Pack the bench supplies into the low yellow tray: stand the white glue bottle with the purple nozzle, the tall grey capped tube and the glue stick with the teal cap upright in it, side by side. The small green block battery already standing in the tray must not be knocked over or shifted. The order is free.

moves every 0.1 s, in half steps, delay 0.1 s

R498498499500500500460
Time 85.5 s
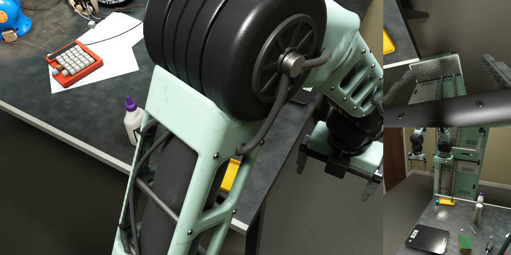C551 R553665348500600500585500447110e503546312

R495498509500500500460
R490500522500500500460
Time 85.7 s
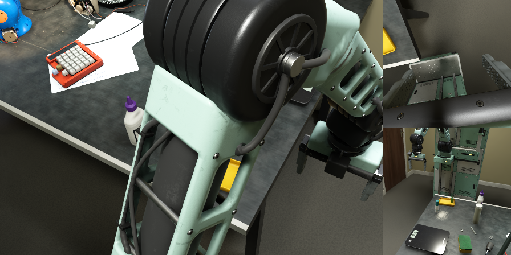C551 R553665348500600500585500447110e503546312

R482506547500500500463
R474512569
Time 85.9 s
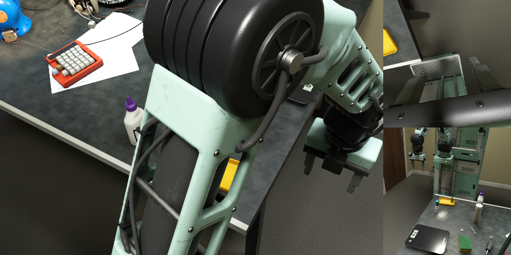C551 R552665351500600500585500447064e503547313

R467520590
R465528596
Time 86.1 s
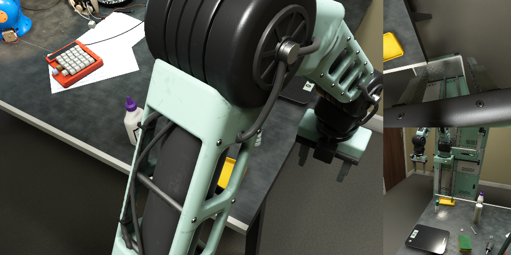C551 R549667358500600500585500447064e503548316

R464534600
R464538598
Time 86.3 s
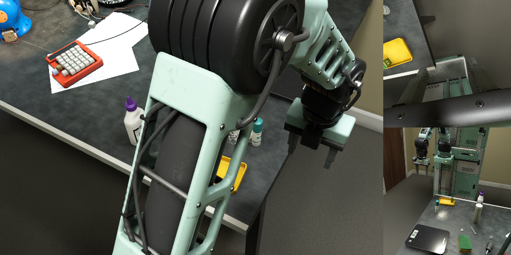C551 R546670368500600500585500447064e503551322

R463542595
R464544593
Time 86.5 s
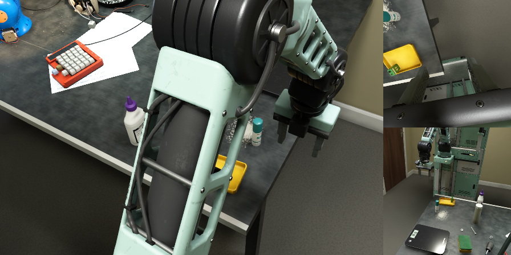C551 R543674377500600500585500447064e503555329

R465544596
R465546596
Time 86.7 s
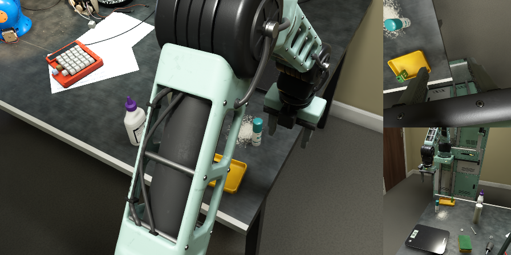C551 R539678387500600500585500447064e502560335

R466546594
R466546594
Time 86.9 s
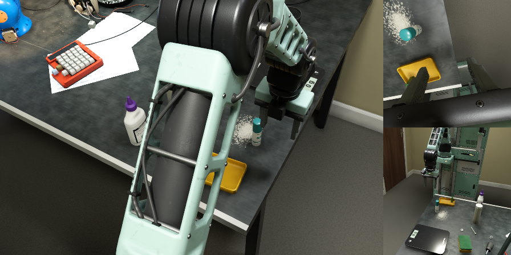C551 R536683396500600500585500447064e501565342

R468542588
R472534577
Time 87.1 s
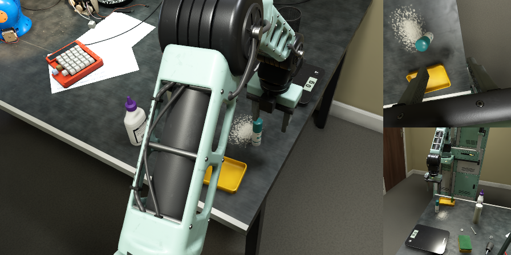C551 R532688405500600500585500447064e500572348

R478524558
R484514541
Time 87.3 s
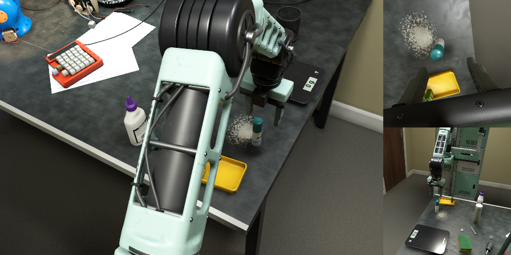C551 R530691413500600500585500447064e499578353

R490506524
hold
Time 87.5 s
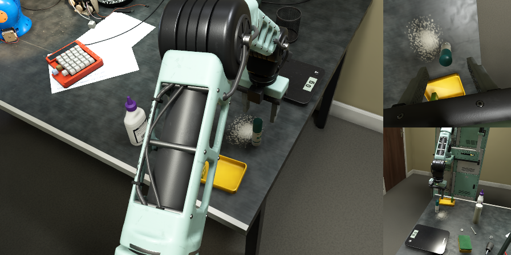C551 R529692416500600500585500447064e498581355

hold
hold
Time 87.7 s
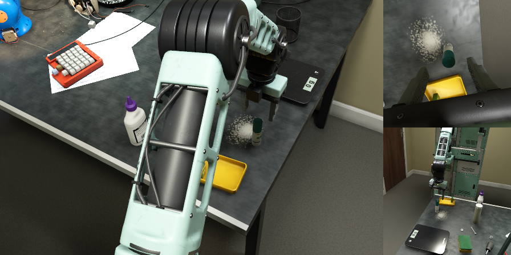C551 R528692417500600500585500447064e498582356

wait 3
R499496497
hold
hold
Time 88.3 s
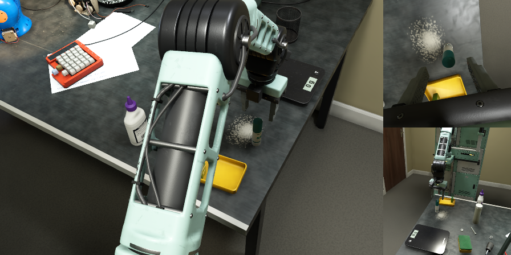C551 R528692417500600500585500447064e498582356

hold
R499520497
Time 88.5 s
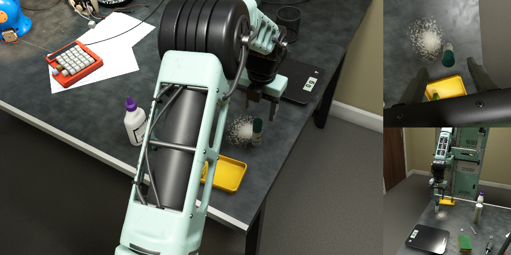C551 R528692417500600500585500447064e498582356

R497542497
R496556494
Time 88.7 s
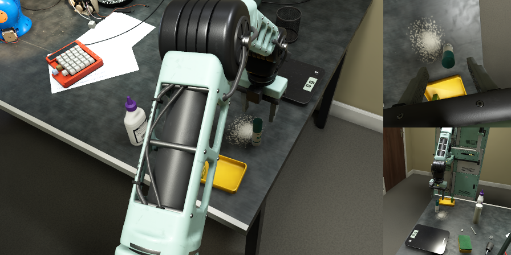C551 R528695417500600500585500447064e498582356

R497554497
R499542497
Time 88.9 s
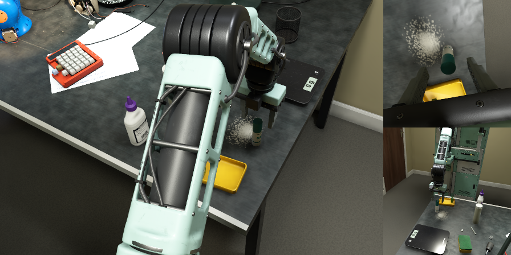C551 R528700416500600500585500447064e499585358

R498530499
R498514499
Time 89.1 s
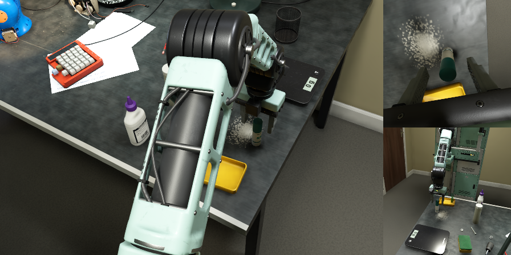C551 R528705416500600500585500447064e500588359

hold
hold
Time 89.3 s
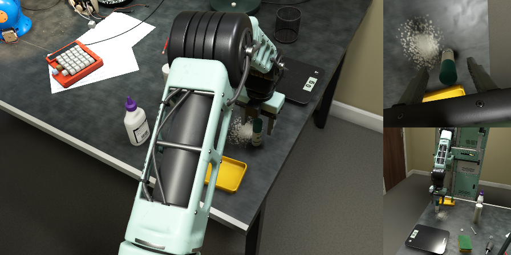C551 R528706416500600500585500447064e500590360

R498498499500500500460
R498498499500500500460
R498498499500500500460
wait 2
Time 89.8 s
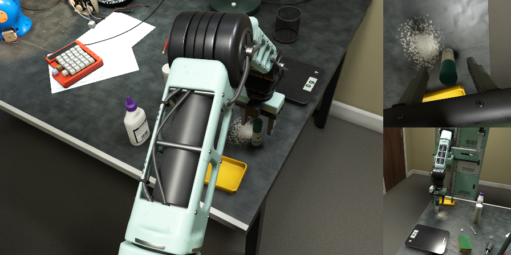C551 R528706416500600500585500447064e500590360

R499498497501500498460
hold
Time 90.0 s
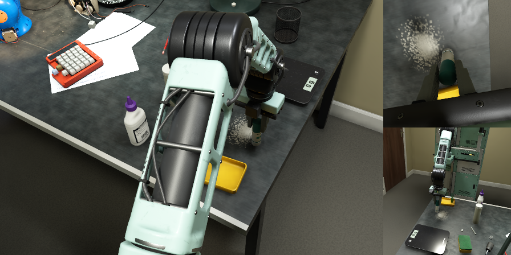C551 R528706416500600500585500447024e500590360

hold
hold
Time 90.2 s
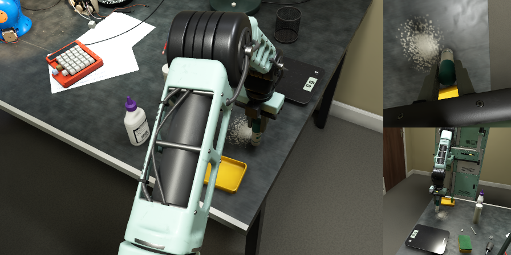C551 R528706416500600500585500447024e500589360

hold
hold
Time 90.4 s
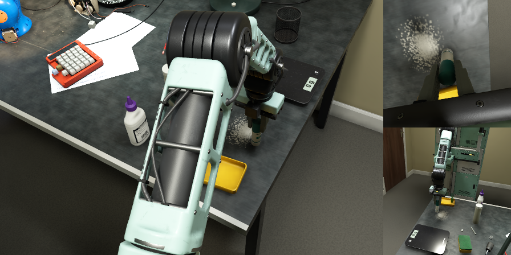C551 R528706416500600500585500447023e500589360

hold
R498480499
R498462499
R495444496
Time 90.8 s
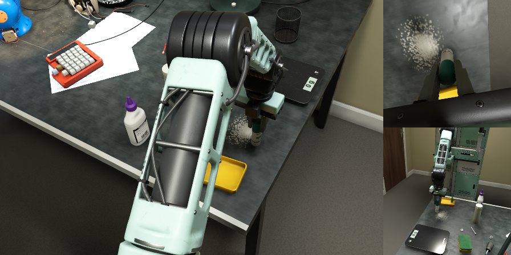C551 R528705416500600500585500447023e499589359

R487438489
R466440469
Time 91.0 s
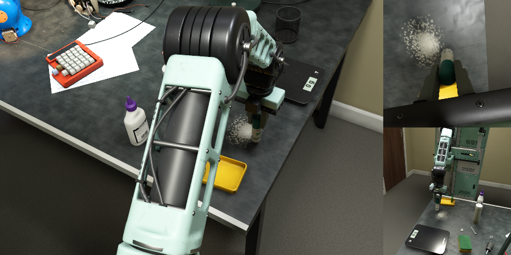C551 R528700416500600500585500447023e499586358

R445448450
R427460435
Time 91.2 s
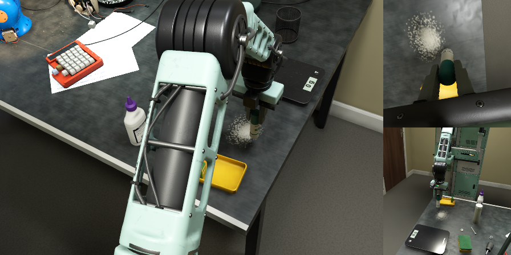C551 R525694414500600500585500447023e497580355

R420472430
R417484427
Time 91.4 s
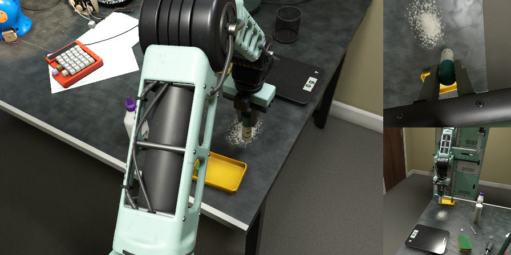C551 R519690408501600501585500447023e492573351

R419490428
R427496435
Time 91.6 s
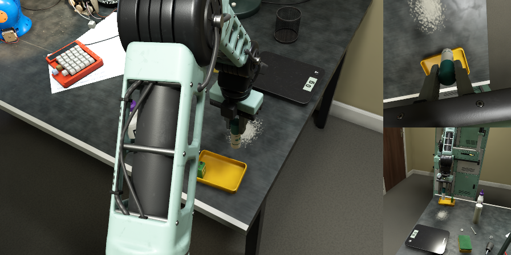C551 R511689401501600501585500447023e488567347

R437502443
R455504459
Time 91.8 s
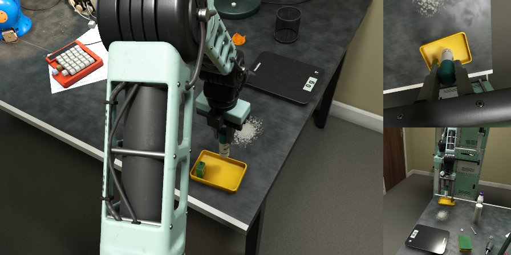C551 R503688394501600501585500447023e484563344

R469504473
R484502486
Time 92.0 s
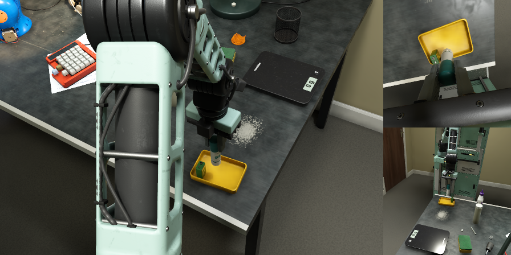C551 R499689390501600500585500447023e482561342

R494500494
R499498497499500502500
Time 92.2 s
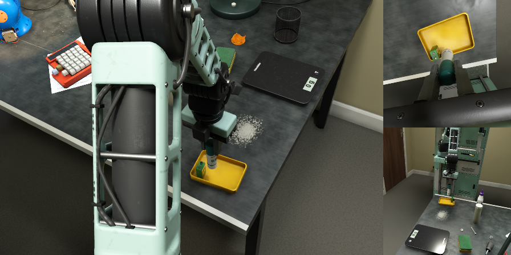C551 R497689388501600500585500447023e481561342

hold
hold
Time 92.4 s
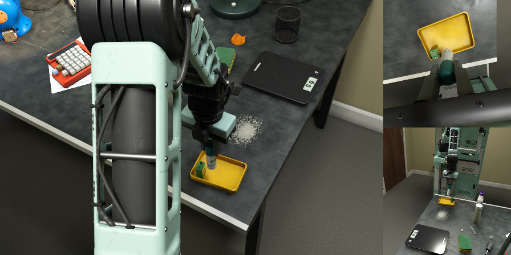C551 R497689388500600500585500447023e481561342

hold
hold
R501518498
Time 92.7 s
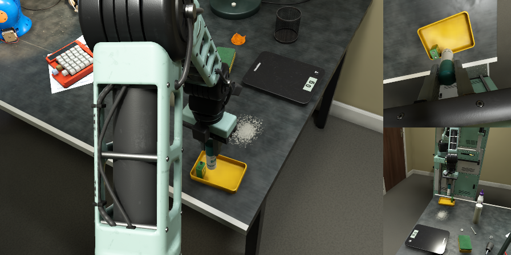C551 R497689388500600500585500447023e482561342

R501536496
R501548496
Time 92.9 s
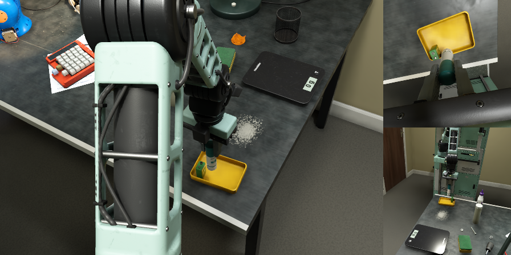C551 R497692388500600500585500447023e482561342

R501546498
R500542500
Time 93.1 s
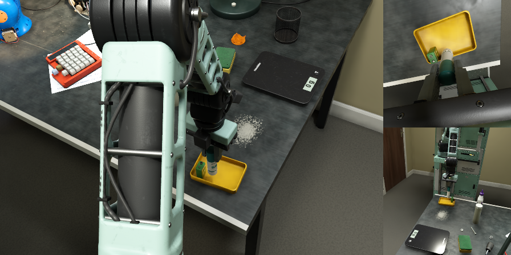C551 R497696388500600500585500447023e483564345

R498536499
R498528499
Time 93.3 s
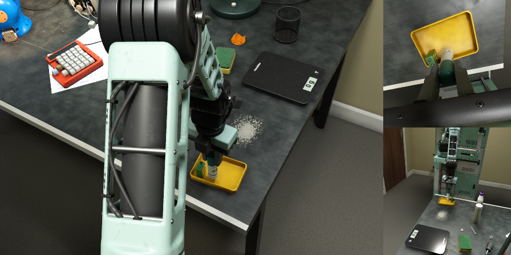C551 R497701388500600500585500447023e484567348

R499520497
R501514498
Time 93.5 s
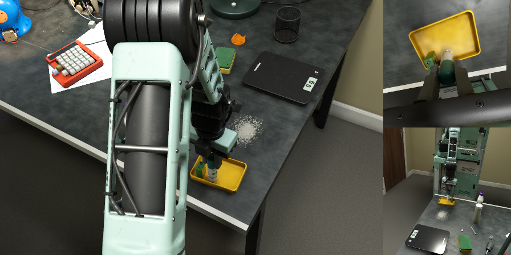C551 R497704388500600500585500447023e484569349

R498508499
hold
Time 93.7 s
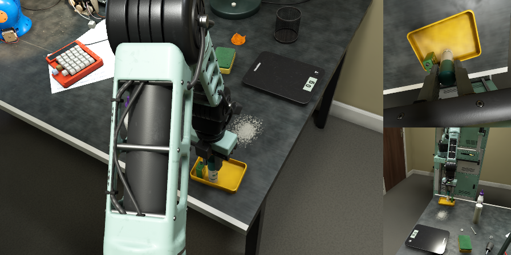C551 R497705387500600500585500447023e485570350

R498500499
hold
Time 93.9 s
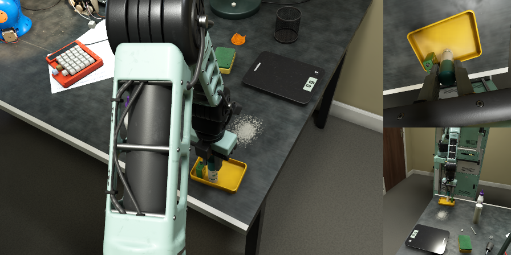C551 R497705388500600500585500447023e485570351

hold
R499500497500500500527
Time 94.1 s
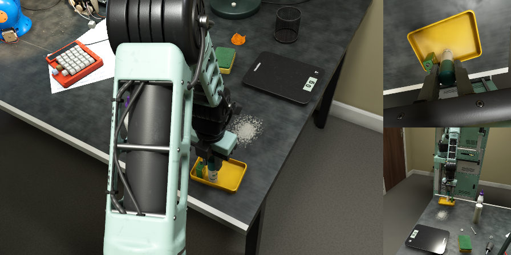C551 R497705388500600500585500447023e485570351

hold
hold
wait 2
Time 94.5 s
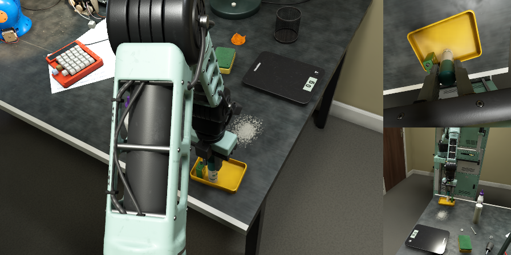C551 R497705388500600500585500447035e485570351

R500498500
hold
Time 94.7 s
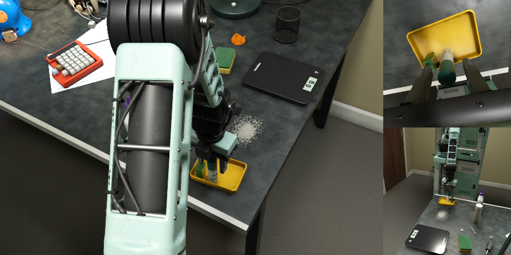C551 R497705388500600500585500447050e485571351

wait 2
R498476499501500498500
R497452503501498498534
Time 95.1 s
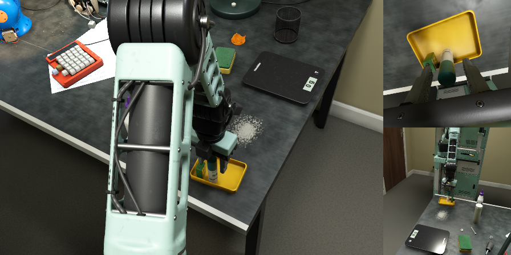C551 R497705388500600500585500447050e485571351

R492426518503494497500
R485416537505492498500e464460464
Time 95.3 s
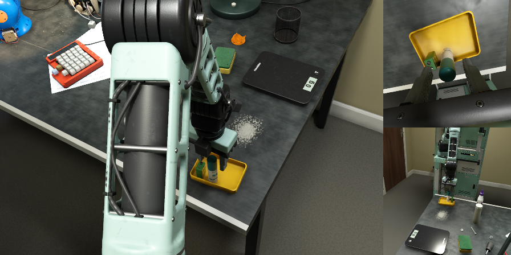C551 R497701388500600500585500448050e483568349

R474418563506490496500e457472477
R465432583506490496500
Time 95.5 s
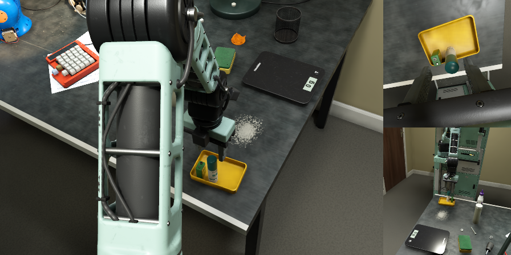C551 R496693391501600502587500450068e480564345

R461450596508490496500
R459462602508488496500
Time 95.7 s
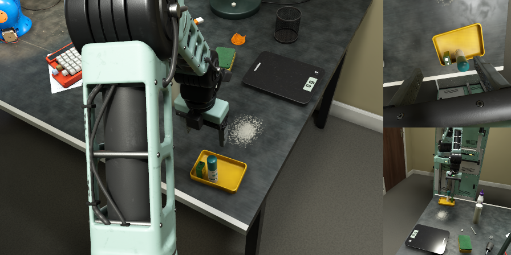C551 R493686399503600504588500453084e476562344

R457474606508488494500
R457480608510488495500
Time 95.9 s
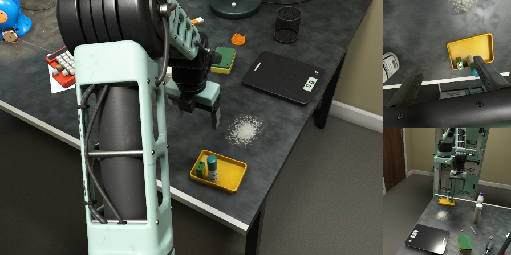C551 R489682409503600507590500456084e474564346

R456486610510488497500
R457490608510488497500
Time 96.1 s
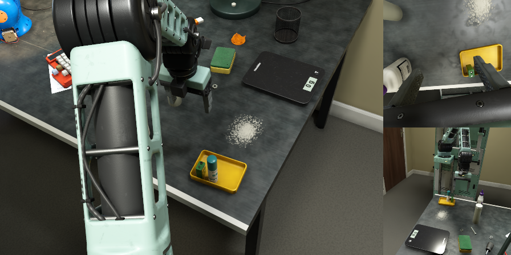C551 R485680420505599510592499460084e471568349

R454496609510488497500
R455498607510488497500
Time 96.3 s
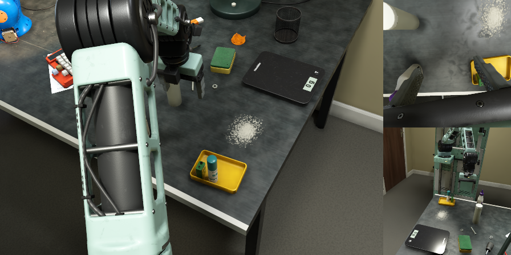C551 R481679430505599512593500464084e469573353

R459500600508490496500
R463502591507492498500
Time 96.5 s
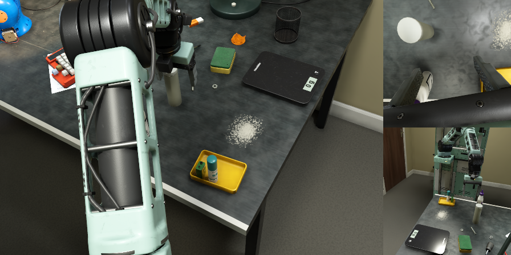C551 R476679441506599515595500467084e467580358

R470502568507494498500
R480502546
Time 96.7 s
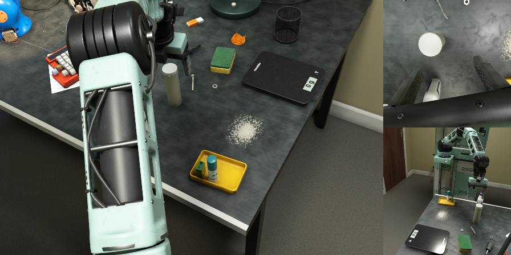C551 R472680450506598517595499470084e466588362

R488500530504496499500
R491500520
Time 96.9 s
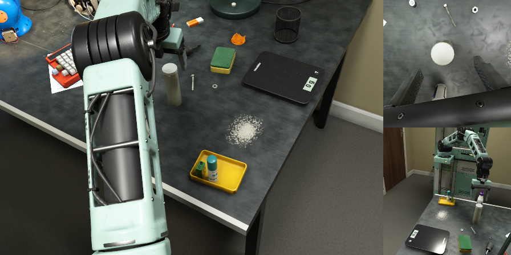C551 R470680455507598519596499471084e465592364

hold
hold
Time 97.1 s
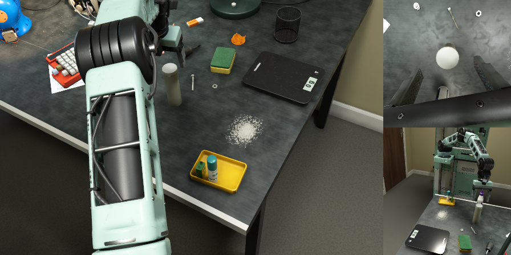C551 R469680458506598520596499473084e465595365

hold
R502522501
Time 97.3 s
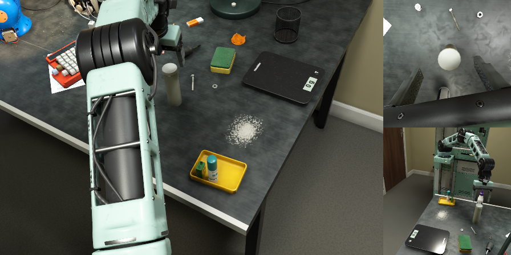C551 R469680458506598520596500473084e465596366

R507548504
R508564509
